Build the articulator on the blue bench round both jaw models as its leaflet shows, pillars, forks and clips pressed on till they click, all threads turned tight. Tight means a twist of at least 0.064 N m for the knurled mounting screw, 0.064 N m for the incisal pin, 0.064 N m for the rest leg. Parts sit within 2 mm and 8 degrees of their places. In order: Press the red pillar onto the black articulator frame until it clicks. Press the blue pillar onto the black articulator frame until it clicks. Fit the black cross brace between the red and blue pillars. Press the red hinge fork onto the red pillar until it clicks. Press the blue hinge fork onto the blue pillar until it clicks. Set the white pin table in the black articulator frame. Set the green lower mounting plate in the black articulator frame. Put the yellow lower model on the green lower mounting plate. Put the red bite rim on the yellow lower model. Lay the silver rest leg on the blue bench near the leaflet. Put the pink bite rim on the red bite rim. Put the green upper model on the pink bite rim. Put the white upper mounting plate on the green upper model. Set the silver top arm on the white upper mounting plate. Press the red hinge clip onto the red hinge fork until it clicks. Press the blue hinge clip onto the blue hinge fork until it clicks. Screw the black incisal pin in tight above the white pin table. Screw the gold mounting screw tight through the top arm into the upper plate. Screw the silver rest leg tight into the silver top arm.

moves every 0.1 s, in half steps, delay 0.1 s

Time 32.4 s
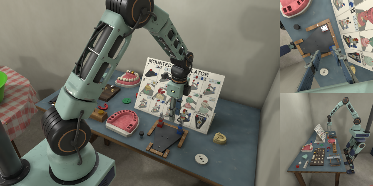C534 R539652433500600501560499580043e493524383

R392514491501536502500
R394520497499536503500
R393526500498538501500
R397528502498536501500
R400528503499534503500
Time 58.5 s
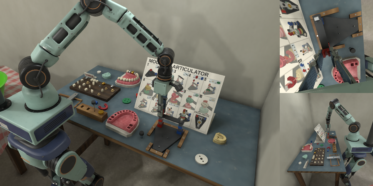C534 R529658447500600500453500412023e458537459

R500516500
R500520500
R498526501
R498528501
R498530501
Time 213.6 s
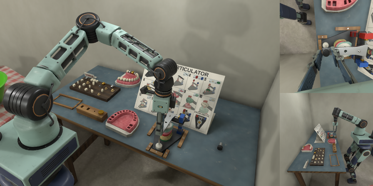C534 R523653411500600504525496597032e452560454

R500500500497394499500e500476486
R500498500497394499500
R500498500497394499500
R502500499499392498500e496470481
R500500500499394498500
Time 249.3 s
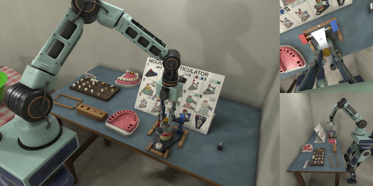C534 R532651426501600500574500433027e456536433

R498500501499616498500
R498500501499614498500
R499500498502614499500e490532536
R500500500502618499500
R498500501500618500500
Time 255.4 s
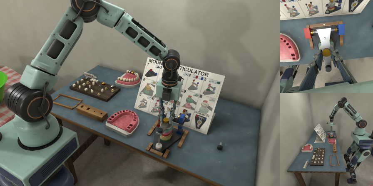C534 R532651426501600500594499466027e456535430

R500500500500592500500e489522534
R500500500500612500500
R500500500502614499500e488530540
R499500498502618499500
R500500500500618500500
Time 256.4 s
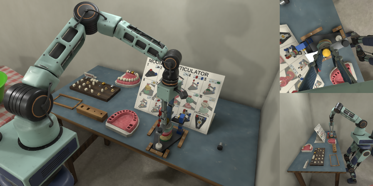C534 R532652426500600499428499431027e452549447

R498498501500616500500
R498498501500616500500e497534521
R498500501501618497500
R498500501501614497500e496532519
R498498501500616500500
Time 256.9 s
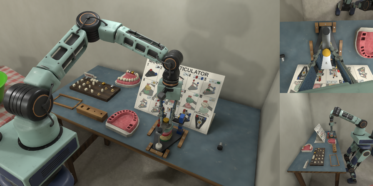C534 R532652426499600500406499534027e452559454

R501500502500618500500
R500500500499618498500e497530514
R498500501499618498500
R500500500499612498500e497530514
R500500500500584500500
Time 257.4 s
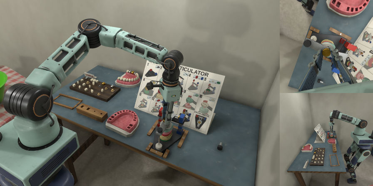C534 R532652426499600501489499599027e452567457

R500500500500552500500
R500498500500524500500
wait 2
R500500500500500500500
hold
R500498500500500500511
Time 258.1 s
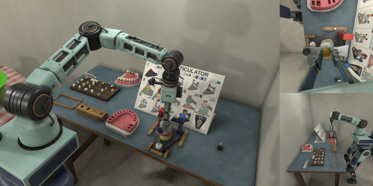C534 R532652426499600501523499597027e452570459

hold
hold
hold
R500502500500476500500
R500502500500432500500e498490497
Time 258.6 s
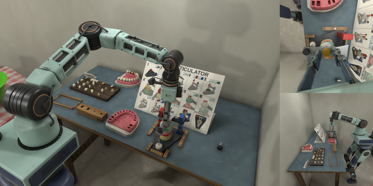C534 R532651426499600501521499598038e452569458

R500500500500400500500
R500500500500392500500e499478491
R500498500498388501500
R500500500498390501500e502476489
R501500502500390500500
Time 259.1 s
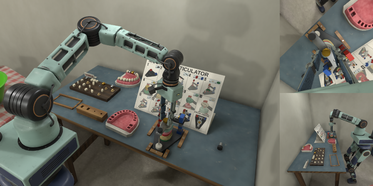C534 R532652426499600500433499574038e452564456

R500500500500390500500e498472487
R500500500500390500500
R500500500498390501500e501472484
R500498500498392501500
R500500500500390500500e503470479
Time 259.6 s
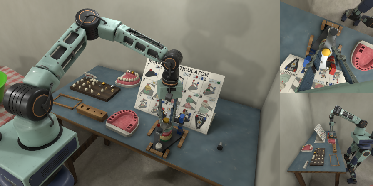C534 R532652426500600499401499489038e452556452

R499500498501390502500
R500500500498392501500
R501498502498392501500e504470478
R500500500498392501500
R502500499500390500500e507470471
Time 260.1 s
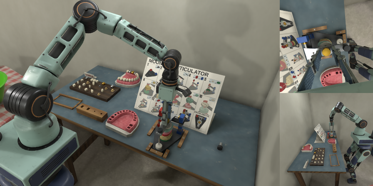C534 R531652426500600499460499408038e453547446

R499500498501392502500
R500500500501390502500
R501500502500388500500e509472467
R500500500498390501500
R500500500498390501500
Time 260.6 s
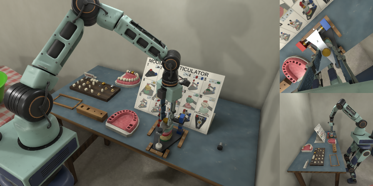C534 R532652426501600500568500426038e455539437

R502498499500416500500
R500498500500460500500
hold
hold
hold
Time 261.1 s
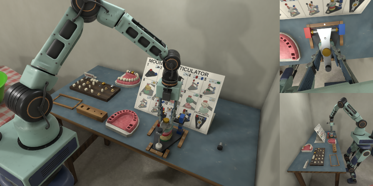C534 R532651426501600500595499467038e457535431

R500500500500502500482
Re496504505
hold
hold
hold
hold
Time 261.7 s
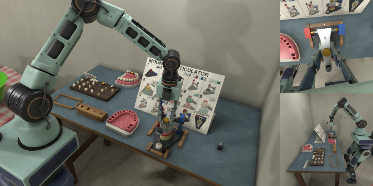C534 R532651426501600500594499467031e456536431

hold
hold
R500500500500500500492
hold
R500500500502526499500
R500500500502574499500
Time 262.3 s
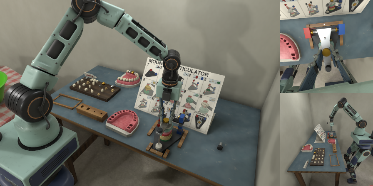C534 R532651426501600500594499467027e456536431

R500500500500606500500e490526538
R500500500500614500500
R500500500499616498500
R500500500499616498500e490532538
R500500500500616500500
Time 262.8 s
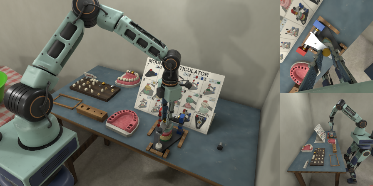C534 R532652426501600500530499405027e454541439

R500500500500614500500e492536534
R498500501499616498500
R498500501499618498500
R498500501500614500500e495536528
R498500501500616500500
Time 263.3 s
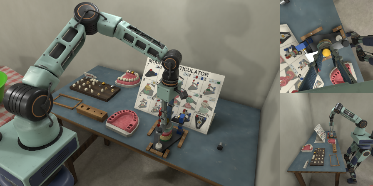C534 R532652426500600499428499431027e452551448

R498500501499618498500
R498500501499616498500e497534521
R500500500500602500500
R500500500500580500500e497524514
R500500500500562500500
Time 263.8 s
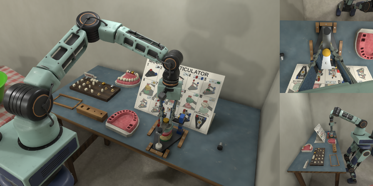C534 R532652426499600500405499530027e452560454

R500500500500558500500
R500500500499558498500
R500500500499558498500e495518511
R500500500499558498500
R501500502499558498500
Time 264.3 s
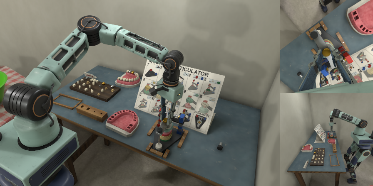C534 R532652426499600500436499577027e452564456

R500500500499544498500
R500500500500522500500
hold
hold
hold
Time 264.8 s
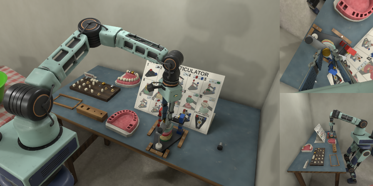C534 R532652426499600501463499593026e452566457

R500500500500516500500e499512506
R500500500500530500500
R498500501500522500500
hold
hold
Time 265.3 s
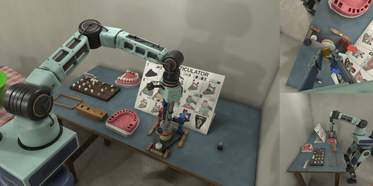C534 R532652426499600501474499597026e452568458

R500500500500502500514
R500498500
hold
hold
hold
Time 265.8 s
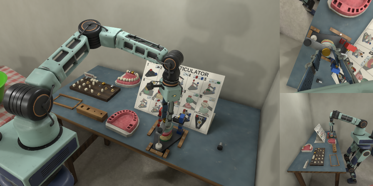C534 R532652426499600501476499597040e452568458

hold
R499478498
R503458498501500497500
R523462487503492491500
R545480474506482484500
R571498461509474474500e532486476
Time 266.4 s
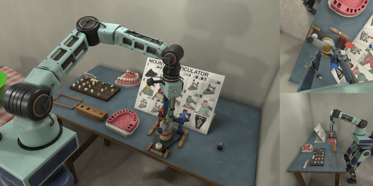C534 R534645425502600502473499596040e451564456

R587508457515468468500e546490468
R595522459517464464500e560492457
R596534466518462466500e569496448
R597544475521464466500e579510439
R595548483523464467500e585524432
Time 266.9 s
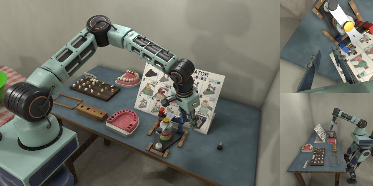C534 R554648415524595517448498586040e466561446

R594554489525464469500e592542422
R592554493527466472500e591556413
R590556494528466474500e591572399
R586554494527468476500e579582392
R570544496524474481500
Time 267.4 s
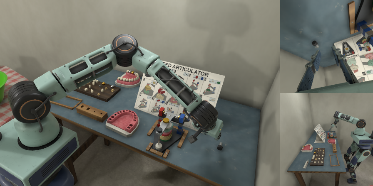C534 R582663411538577551420499560040e490574423

R549534498520482486500
R524518500512492492500
R507506500505498497500
R499500503
hold
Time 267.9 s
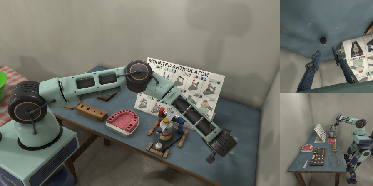C534 R594670411537565567412500548040e500587405

hold
R498500497500498500500
R496500491500496500500
hold
hold
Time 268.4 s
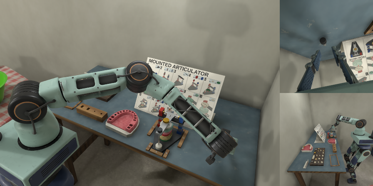C534 R593670410536565567412500547040e500588404

R500500500
hold
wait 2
R500520500
R501540502500502500500
R503544501
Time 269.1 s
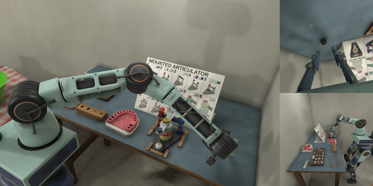C534 R593672409536565567412500547040e501589403

R500536500e503530498
R500518500
hold
hold
R500500500500500500477
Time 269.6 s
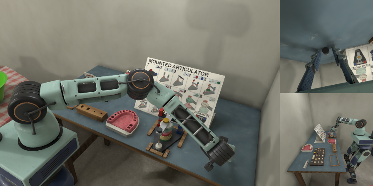C534 R594679409536565567412500548040e501594403

hold
hold
hold
hold
hold
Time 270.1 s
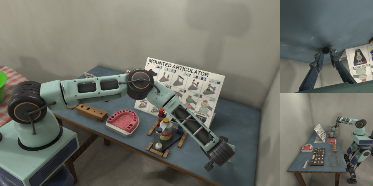C534 R594679409536565567412500548021e501594403

R500500500500500500496
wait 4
R498478501500498500500
R494456502496494501500
R482448505486478505500
R470454509480460509500
R460462508471448510500
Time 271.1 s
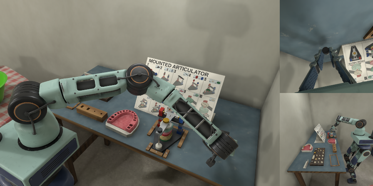C534 R591672410530568567409501541021e501589404

R451464509465442509500e502498499
R449464513465440505500e497500514
R450466512464438500500
R449468511463438496500
R452466511466438492500
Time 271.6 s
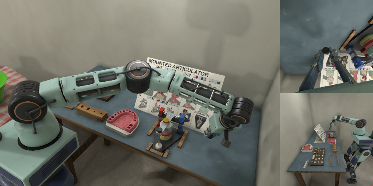C534 R579662413494588547401500487021e500587406

R451464514465438488500
R453468513467438484500e448480604
R451468514469438480500
R451470514471438479500
R452470516475436474500e405482609
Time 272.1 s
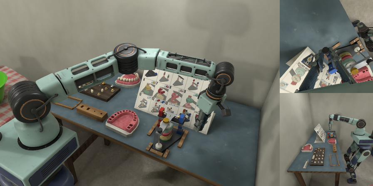C534 R565653416491599511425501434021e487580431

R454474517477438470500
R453478520480438468500
R454480522486438469500e384478572
R456486525492438467500e388476555
R456492528495438465500e395474541
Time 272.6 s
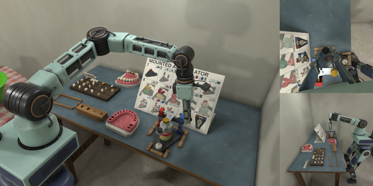C534 R553646421521598495476500403021e457574457

R457496529498438465500e406466526
R457498532503438466500e426462512
R456502535507438468500e452468501
R460504534510442472500e479480497
R468504531512450475500e504492495
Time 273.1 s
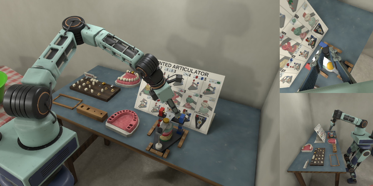C534 R542644429548587514528500404021e434565463

R475504524512460482500e518498495
R489502512506478491500
R498500504
R498500501500498500500
R500500500
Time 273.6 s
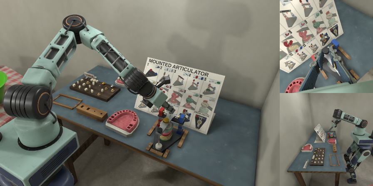C534 R535645435553575539559500419021e435564463

hold
hold
hold
R499502498
R499506496
R501508494
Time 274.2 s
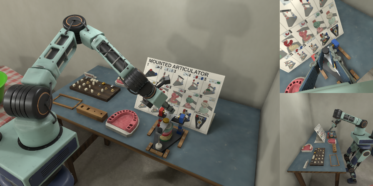C534 R535645435553575539560500420021e436564463

R501510497
R500510500
R500512500
R500510500
R500514500500498500500
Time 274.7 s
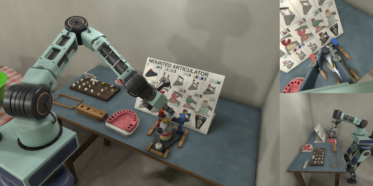C534 R535648434553575539560500420021e437566463

R501512502
hold
hold
R500506500498500501515
R501504502
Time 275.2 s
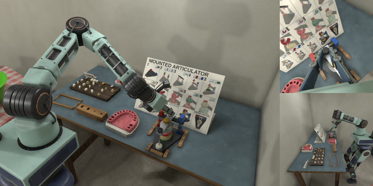C534 R535649434553575540560500420021e438566463

R501502502
hold
hold
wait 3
R501500502492500513500
R503498505482500527500
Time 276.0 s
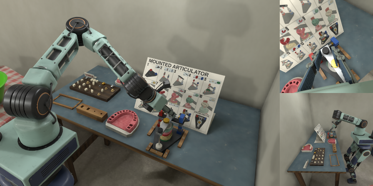C534 R535649434553575539560499420036e438567463

R509490506473500538500e510490493
R509484506466500545500e525506495
R509484503462500548500e543518492
R508486502464500544500e557526488
R507488500472500536500e556526486
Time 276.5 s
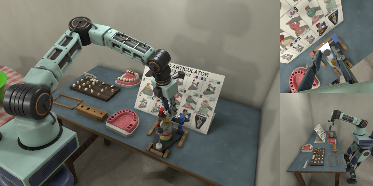C534 R537646436521596516561500420036e444566461

R504490502479500526500
R501496502489500515500
hold
hold
hold
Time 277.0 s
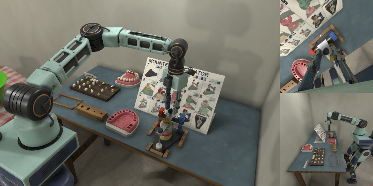C534 R538644436499600499561500420036e453571458

hold
R498506501502500499500
R498512501
R500512500502500499500
R500506500
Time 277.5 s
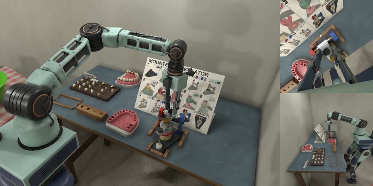C534 R538646436500600500561500420036e453571458

R500502500
hold
R500500500500500500481
hold
hold
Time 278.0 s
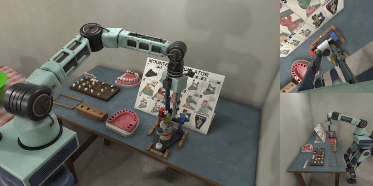C534 R538647436500600501560500420034e453571459

hold
hold
hold
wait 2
R500500500500550500500e499516506
R500500500499600498500
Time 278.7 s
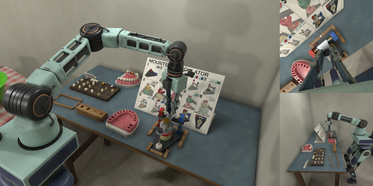C534 R538647436500600501556500417021e453571458

R500500500499614498500e496520508
R500500500502614499500e502524506
R500500500502616499500
R500500500500616500500e502518503
R500500500499616498500
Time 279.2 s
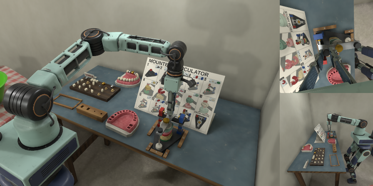C534 R538647436501600500452500412021e453577460

R500500500499616498500e501520504
R500500500501616497500
R501500502502616499500e506518501
R501500502502618499500
R501500502501616497500e501512502
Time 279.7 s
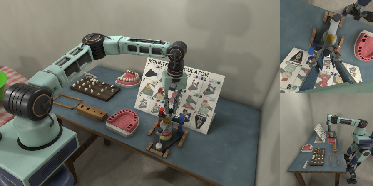C534 R537647436499600499400499493021e454582461

R501500502501616497500e499516503
R503500501501616497500
R503500501501616497500e503510501
R503500501499616498500
R501500502499604498500e501512502
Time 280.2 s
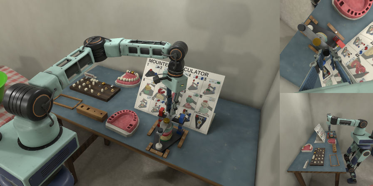C534 R537647436499600500449499586021e455585461

R503500501499588498500
R502500499499554498500
hold
hold
hold
